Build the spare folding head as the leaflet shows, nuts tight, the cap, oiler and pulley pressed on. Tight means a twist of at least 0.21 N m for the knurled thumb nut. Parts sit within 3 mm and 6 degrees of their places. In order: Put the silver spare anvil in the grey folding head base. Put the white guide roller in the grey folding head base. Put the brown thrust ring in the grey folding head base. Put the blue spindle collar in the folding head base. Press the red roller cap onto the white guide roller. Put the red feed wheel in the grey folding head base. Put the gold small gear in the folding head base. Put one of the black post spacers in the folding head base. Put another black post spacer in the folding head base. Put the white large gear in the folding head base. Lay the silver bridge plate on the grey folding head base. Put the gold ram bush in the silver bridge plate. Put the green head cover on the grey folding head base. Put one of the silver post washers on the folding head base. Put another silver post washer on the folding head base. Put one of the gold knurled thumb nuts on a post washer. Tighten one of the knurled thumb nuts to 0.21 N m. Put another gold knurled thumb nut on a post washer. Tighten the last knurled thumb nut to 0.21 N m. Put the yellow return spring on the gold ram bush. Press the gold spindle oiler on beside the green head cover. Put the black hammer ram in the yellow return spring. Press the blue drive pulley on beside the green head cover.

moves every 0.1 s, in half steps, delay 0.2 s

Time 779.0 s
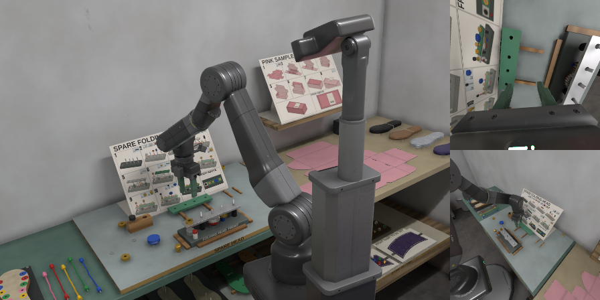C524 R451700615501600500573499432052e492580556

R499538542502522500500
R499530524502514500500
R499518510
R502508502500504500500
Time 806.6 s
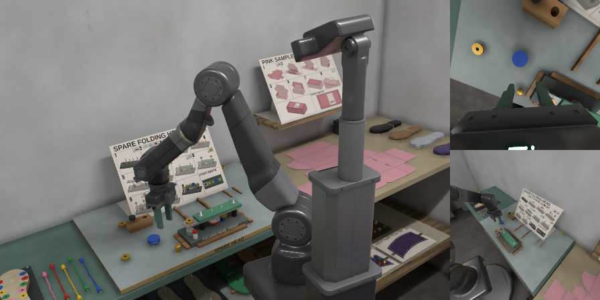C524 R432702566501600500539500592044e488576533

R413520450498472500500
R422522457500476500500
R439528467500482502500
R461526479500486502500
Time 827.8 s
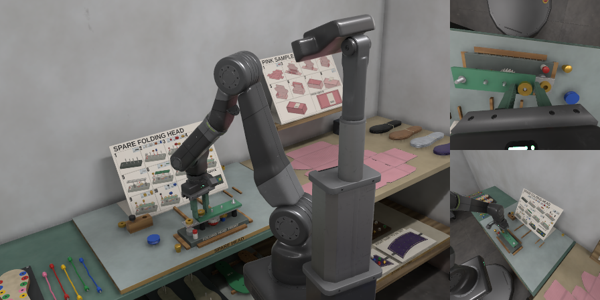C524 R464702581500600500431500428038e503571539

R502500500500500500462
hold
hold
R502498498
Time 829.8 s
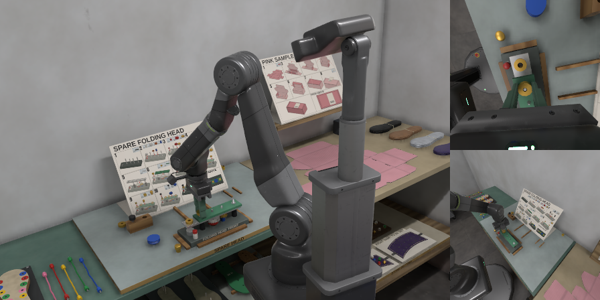C524 R464702580500600500474500597027e503571539

R502498500500610500500
R502498500500610500500
R502498500500608500500
R502498500500608500500
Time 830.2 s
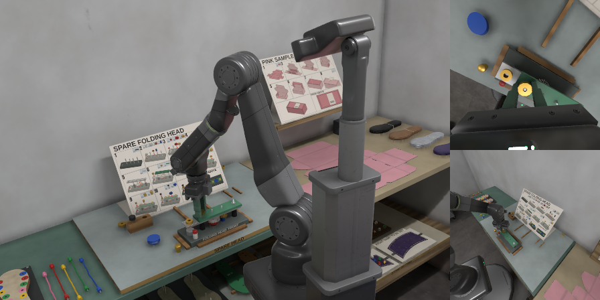C524 R464702580500600500546500589027e503571539

R502498500500608500500
R502498500500608500500
R502498500500610500500
R502498500500610500500
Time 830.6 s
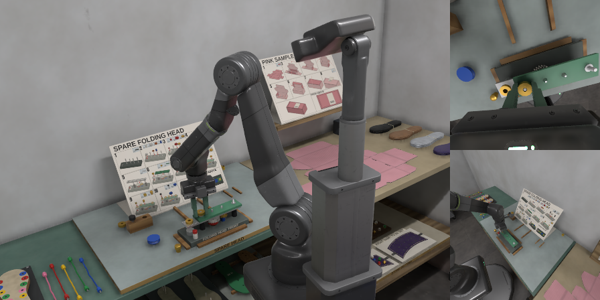C524 R464702580500600500596500527027e503571539

R502498500500608500500
R502498500500608500500
R502498500500608500500
R502498500500608500500
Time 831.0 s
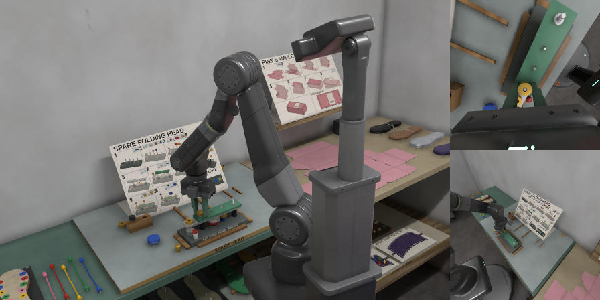C524 R464702580500600500584500446027e503571539

R502498500500610500500
R502498500500610500500
R502498500500596500500
R502498500500574500500
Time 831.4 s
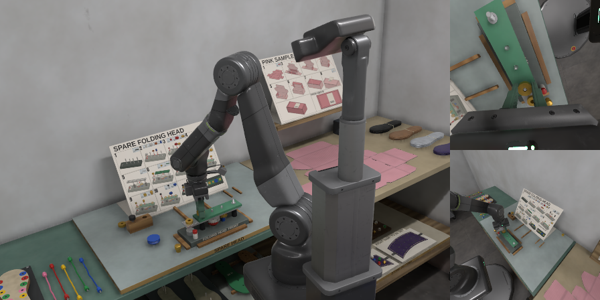C524 R464702580500600500517500401027e503571539

R502498500500546500500
R502498500500520500500
hold
hold
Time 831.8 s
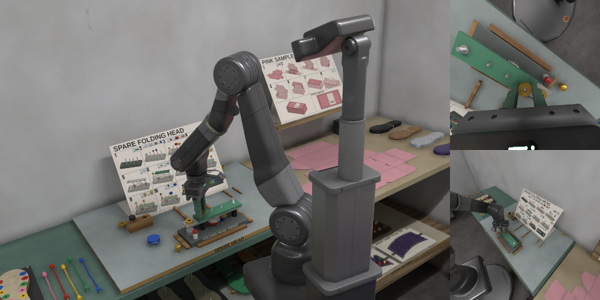C524 R464702580500600500470500405027e503571539

R502498500500500500511
hold
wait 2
R502498500500496500500
R502500500500476500500
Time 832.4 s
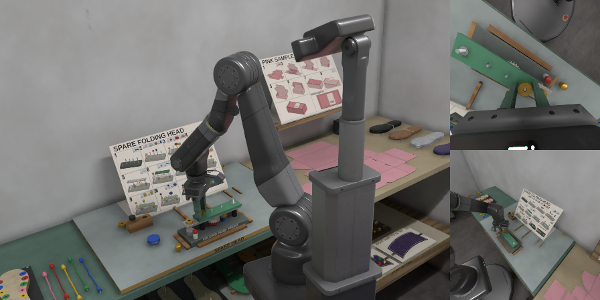C524 R464702581500600500468500405038e503571539

R502500500500452500500
R502500498500424500500
R502498498500402500500
R502498500500394500500
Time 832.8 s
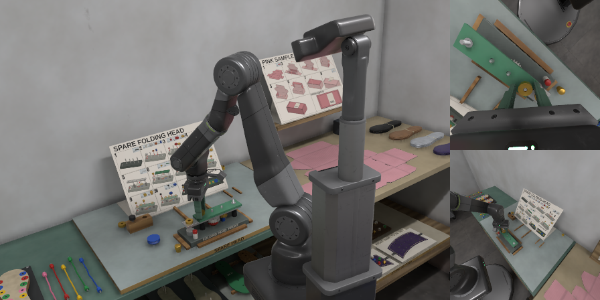C524 R464702581500600500487500401038e503571539

R502500500500392500500
R502500500500392500500
R502498500500392500500
R502498500500392500500
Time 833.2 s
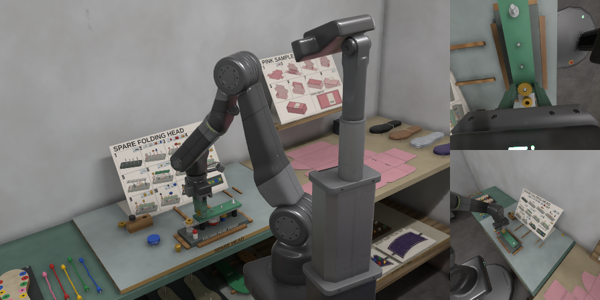C524 R464702580500600500561500421038e503571539

R502500500500392500500
R500500500500390500500
R500498500500390500500
R502498500500392500500
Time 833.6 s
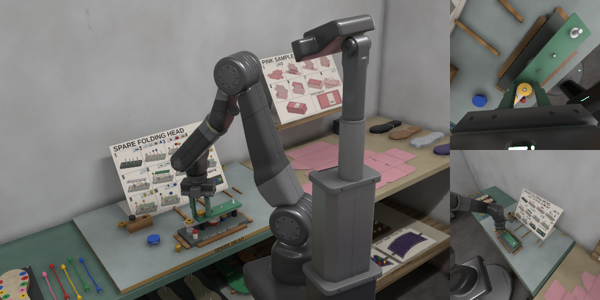C524 R464702580500600500600500491038e503571539

R502500500500392500500
R502500500500392500500
R502498500500392500500
R502498500500392500500
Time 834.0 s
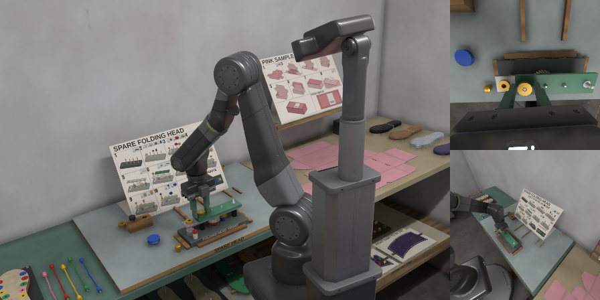C524 R464702581500600500566500576038e503571539

R502500498500392500500
R502500498500392500500
R502498500500390500500
R500498500500390500500
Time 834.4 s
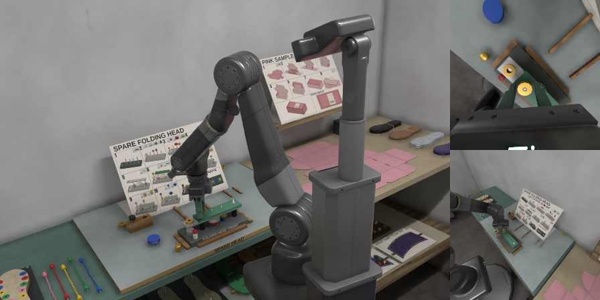C524 R464702580500600500499500600038e503571539

R500500500500392500500
R502500500502392500500
R502498500502392500500
R502498500500392500500
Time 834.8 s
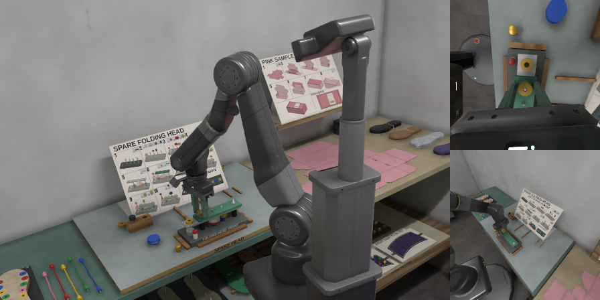C524 R464702580500600500425500566038e503571539

R502500500500392500500
R502500500500392500500
R502498500500394500500
R502498500500414500500
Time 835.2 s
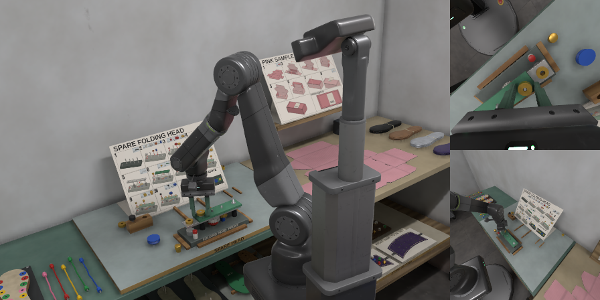C524 R464702581500600500401500489038e503571539

R502500500500440500500
R502500500500468500500
hold
hold
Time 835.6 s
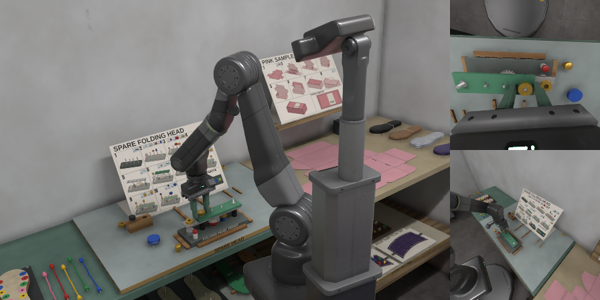C524 R464702581500600500428500431038e503571539

R502498498500500500462
hold
hold
hold
hold
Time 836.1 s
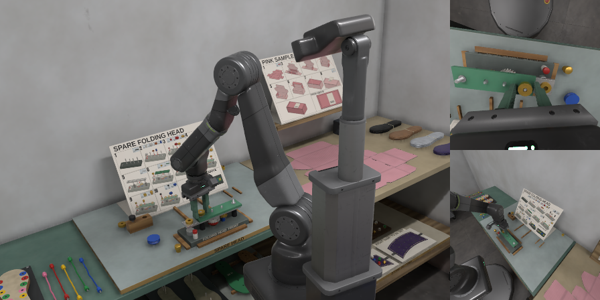C524 R464702580500600500431501428038e503571539

hold
R500500500500504502500
R500500500500524502500
R500500500500548500500
R500500500500576500500
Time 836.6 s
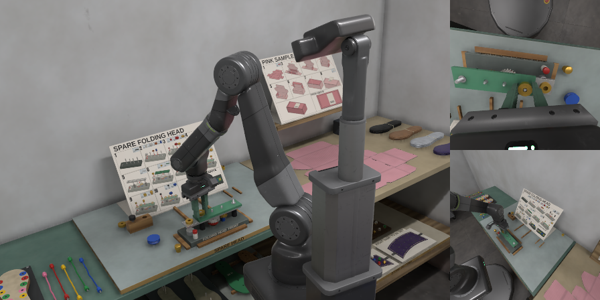C524 R464702580500600500430500429029e503571539

R500500502500598502500
R502500502500606502500
R502500502500608502500
R502500502500608502500
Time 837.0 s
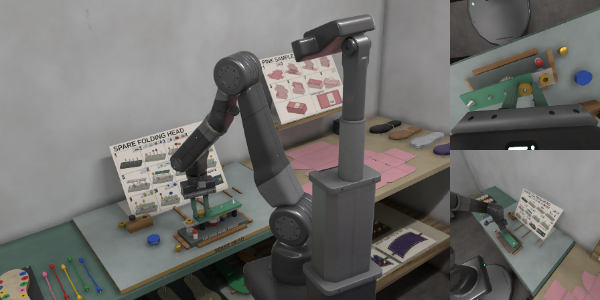C524 R464702580500600500401500486029e503571539

R502500502500608502500
R502500502500610502500
R502500502500610502500
R504500501500608500500
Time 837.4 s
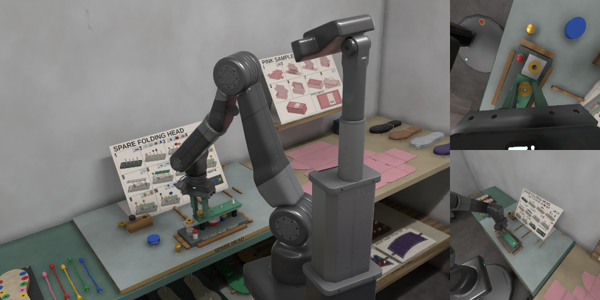C524 R464702580500600500416500555029e503571539

R504500500500608500500
R504500500500608500500
R504500500500608500500
R504500500500610500500
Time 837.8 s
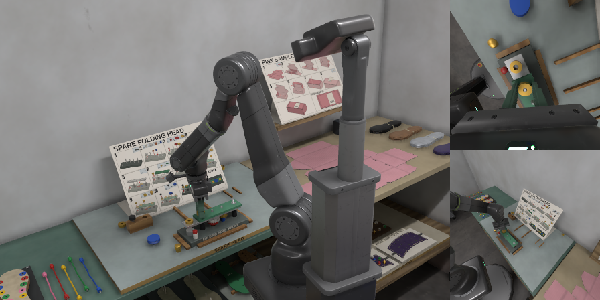C524 R464702580500600500484500599029e503571539

R504500500500610500500
R504500500500608500500
R504500498500608500500
R504500498500610500500
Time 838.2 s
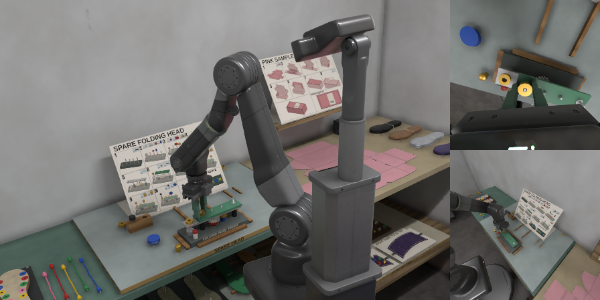C524 R464702581500600500563500578029e503571539

R504500498500610500500
R504500498500608500500
R502500498500608500500
R502500498500608500500
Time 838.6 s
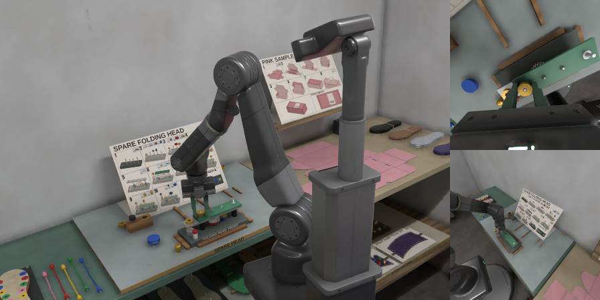C524 R464702581500600500600500506029e503571539

R502500498500608500500
R502500498500608500500
R502500498500610500500
R500500498500610500500
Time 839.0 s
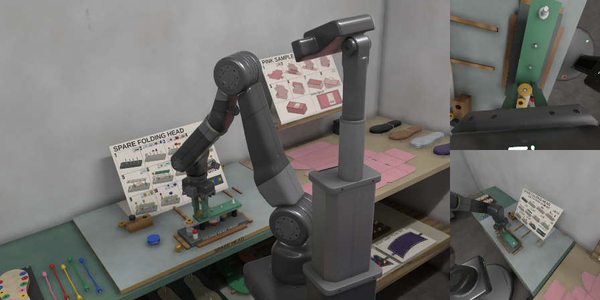C524 R464703581500600500572500430029e503571539

R500500498500604500500
R500500500500586500500
R500500500500562500500
R500500500500532500500
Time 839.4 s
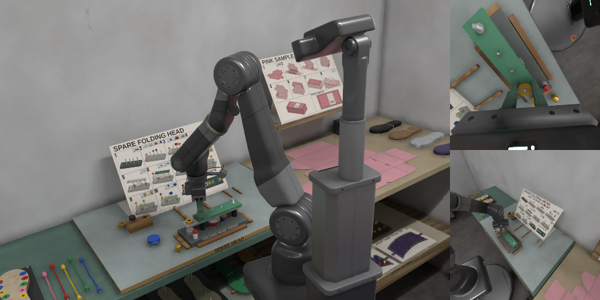C524 R464703580500600500497500400029e503571539

hold
hold
R500500500500500500510
R500500500500500500509
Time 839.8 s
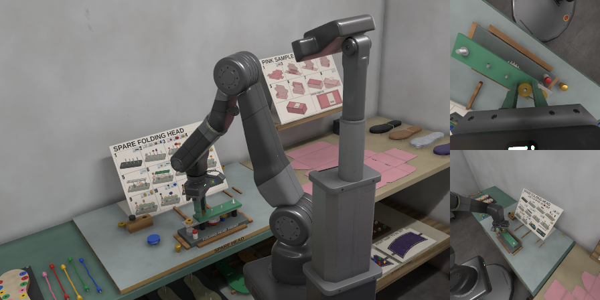C524 R464703580500600500469500405029e503571539

hold
hold
R502498500500496500500
R502498500500478500500
R502500500500456500500
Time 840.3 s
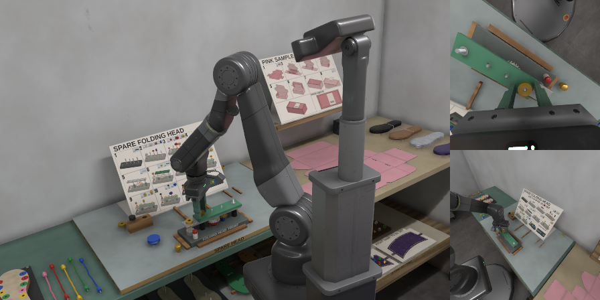C524 R464703580500600500469500405039e503571539

R502500500500428500500
R502498500500408500500
R502498500500400500500
R502500498498398500500
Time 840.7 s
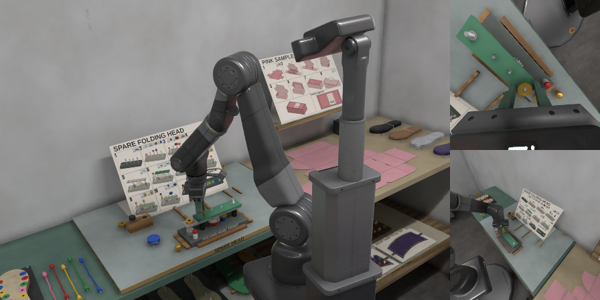C524 R464703581500600500502500400038e503571539

R502500498498398500500
R502498500500398500500
R502498500500398500500
R502500500500398500500
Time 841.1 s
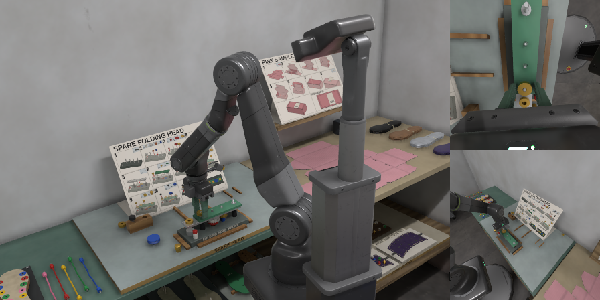C524 R464703580500600500571500430038e503571539

R502500500500398500500
R502500500500398500500
R500498500500398500500
R500498500500398500500
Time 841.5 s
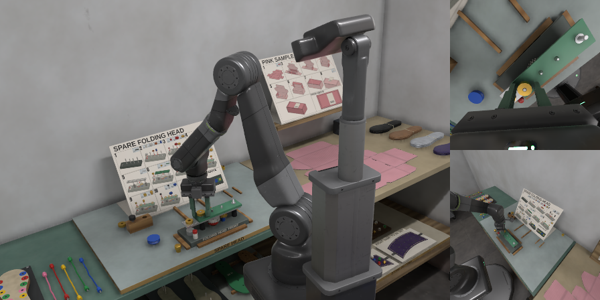C524 R464703580500600500600500501038e503571539

R502500500500396500500
R502500500500396500500
R502498500500398500500
R502498500500398500500
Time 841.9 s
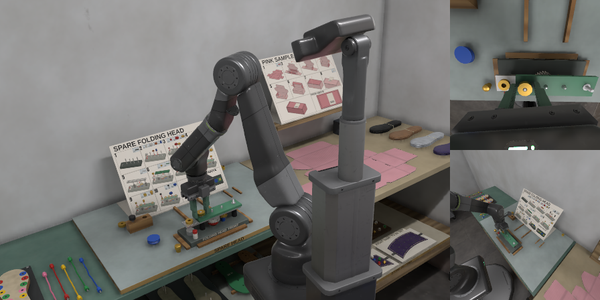C524 R464703581500600500570500572038e503571539

R502500498500398500500
R502500498500398500500
R502498500500398500500
R502498500500398500500
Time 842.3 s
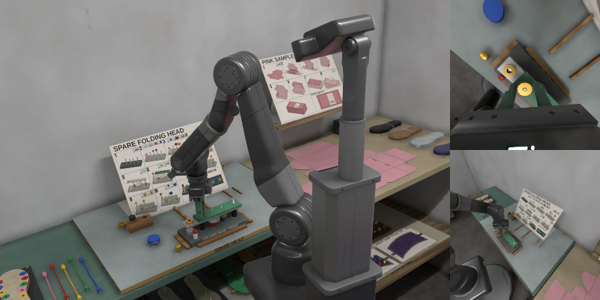C524 R464703580500600500499500600038e503571539

R502500500500398500500
R502500500500398500500
R502498500500398500500
R500498500500402502500
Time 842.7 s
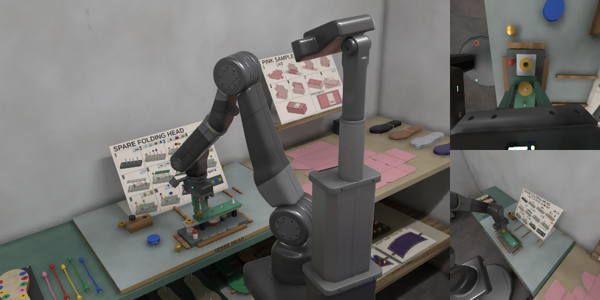C524 R464703580500600500428500570038e503571539

R500500500500420502500
R502500500500442500500
R502500500500468500500
R502498500
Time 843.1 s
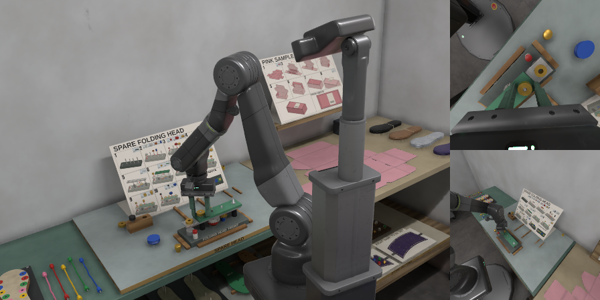C524 R464703581500600500400500506038e503571539

hold
R502498500500500500462
hold
hold
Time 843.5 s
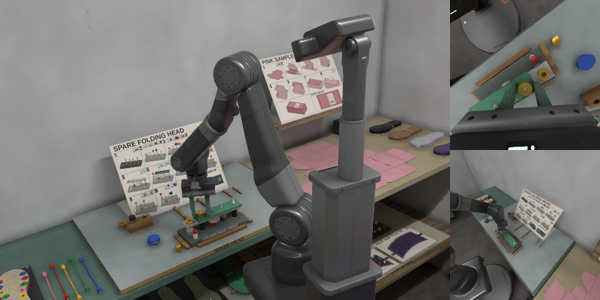C524 R464703581500600500400500492038e503571539

hold
R502500498500504500500
R502500498500522500500
R502500498500544500500
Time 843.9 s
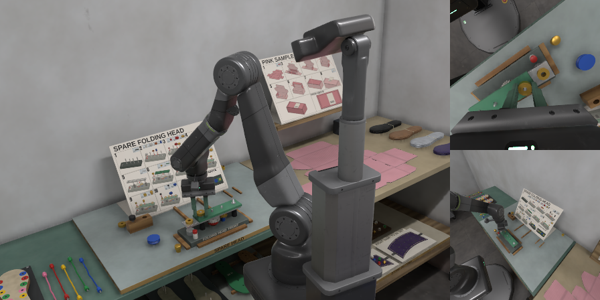C524 R464702581500600500400500491027e503571539

R502500498500570500500
R502500498500588500500
R502500498500596500500
R502500498500600500500
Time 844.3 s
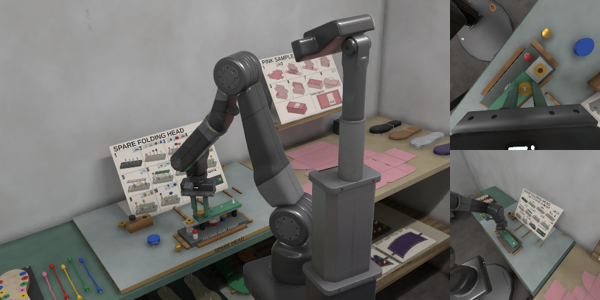C524 R464703581500600500403500524027e503571539

R502500498500600500500
R502500500500600500500
R502500500500600500500
R502500500500598500500
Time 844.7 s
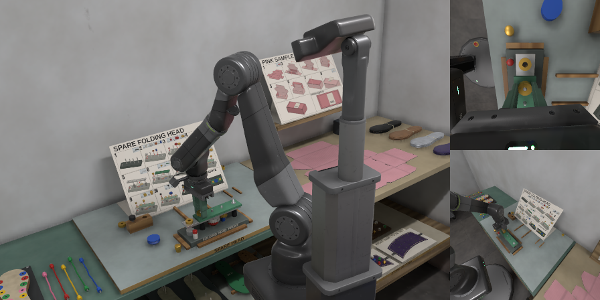C524 R464703581500600500445500583027e503571539

R502500500500598500500
R502500500500598500500
R502500500500598500500
R502500500500598500500
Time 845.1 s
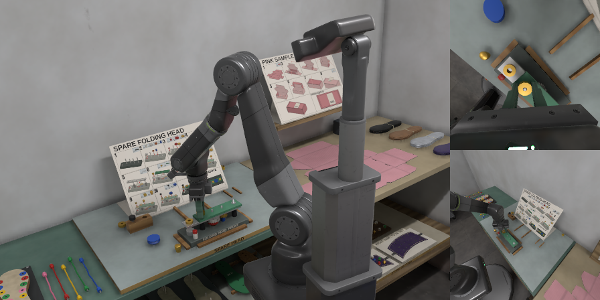C524 R464703580500600500517500598027e503571539

R502500500500598500500
R502500500500598500500
R502500500500600500500
R502500500500596500500
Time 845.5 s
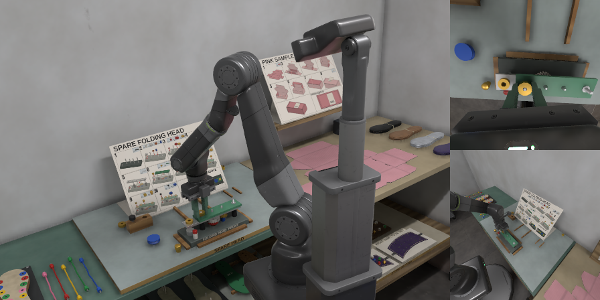C524 R464703580500600500580500560027e503571539

R502500500500580500500
R502500500500560500500
R502500500500534500500
hold
